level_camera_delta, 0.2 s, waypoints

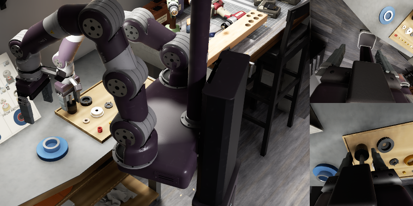R -361 1253 1501, 1 100 -1, 65 0 76, 59. L -355 910 1067, 0 100 0, 36 0 93, 94. Base. Camera 1309, -1 64 77, 100 1 0

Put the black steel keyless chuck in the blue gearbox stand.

R500503500500500500500 L500500499 B500500500
